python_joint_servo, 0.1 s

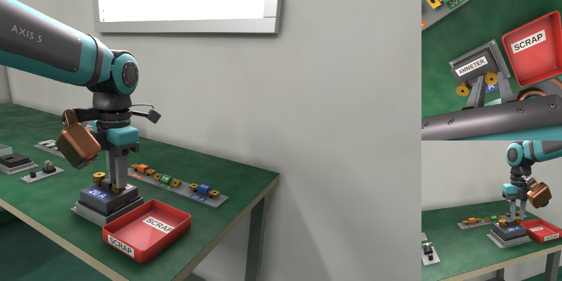R joints 6 0 107 0 73 -156, 644 -55 87, 0 1 -100, -50 -87 0, 24. Camera 163 -385 359, 92 24 -31, 27 -96 4
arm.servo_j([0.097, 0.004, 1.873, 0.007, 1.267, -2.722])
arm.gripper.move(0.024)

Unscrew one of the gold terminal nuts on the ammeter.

arm.servo_j([0.095, -0.001, 1.876, 0.002, 1.260, -2.747])
arm.gripper.move(0.000)
